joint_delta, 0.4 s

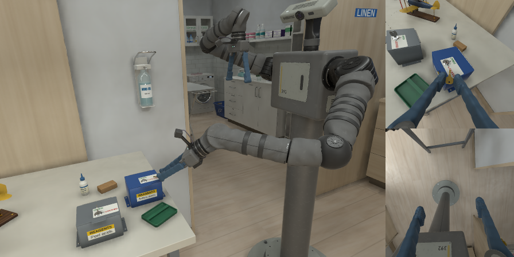R joints 116 33 -75 122 -101 127 -137, 327 -94 398, 0 0 -100, 11 -99 0, 124. L joints 54 31 -61 87 -155 52 12, 738 90 103, 71 -39 -59, -47 -88 1, 18. Camera 878 872 521, -30 -90 -30, -94 33 -5

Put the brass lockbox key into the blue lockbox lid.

L499489496494463523523491
